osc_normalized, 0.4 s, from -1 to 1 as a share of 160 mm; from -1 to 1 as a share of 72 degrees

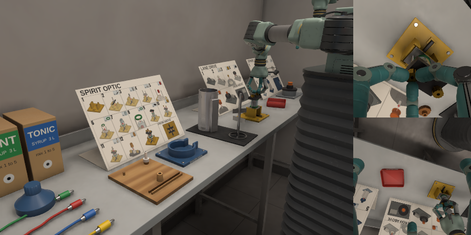R 394 -383 371, 0 0 -100, 0 100 0, 142, tips 0 -82 147, 71 41 147, -71 41 147. L 534 -114 131, 0 0 -100, -99 16 0, 12, tips 0 14 132, 12 -7 132, -13 -7 133. Base. Camera -298 1084 458, 75 -58 -32, -61 -79 -1

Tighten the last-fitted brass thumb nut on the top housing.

[0.000, 0.000, 0.000, 0.000, 0.000, 0.000, -1.00, 0.000, 0.000, 0.000, 0.000, 0.000, 0.000, 0.000, 0.000, 0.000, 0.006, 0.000, -0.001, 0.000, 0.001, -0.020, 0.86, 0.000, 0.028, 0.015, 0.034, -0.033, 0.027, -0.048, -0.023, 0.028, 0.000, 0.000, 0.000]
